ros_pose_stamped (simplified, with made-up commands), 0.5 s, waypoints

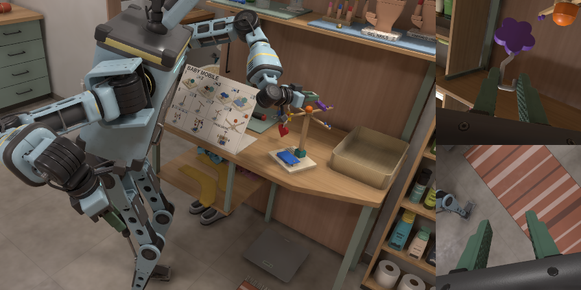R 116 -609 286, 39 25 -89, 55 -83 1, 42. L 623 120 337, 82 55 -14, -56 83 -2, 23. Base. Camera 368 -1223 900, -5 85 -53, 99 11 8
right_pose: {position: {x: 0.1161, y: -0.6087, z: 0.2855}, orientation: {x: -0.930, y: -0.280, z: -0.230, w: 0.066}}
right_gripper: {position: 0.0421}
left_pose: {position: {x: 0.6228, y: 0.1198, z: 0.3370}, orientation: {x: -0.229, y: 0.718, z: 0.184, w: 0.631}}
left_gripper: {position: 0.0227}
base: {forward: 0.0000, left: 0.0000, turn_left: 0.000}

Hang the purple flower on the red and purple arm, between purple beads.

right_pose: {position: {x: 0.1162, y: -0.6087, z: 0.2855}, orientation: {x: -0.930, y: -0.280, z: -0.230, w: 0.066}}
left_pose: {position: {x: 0.7261, y: 0.1950, z: 0.2870}, orientation: {x: -0.266, y: 0.857, z: 0.121, w: 0.425}}
left_gripper: {position: 0.0154}
base: {forward: 0.0000, left: -0.0002, turn_left: 0.000}
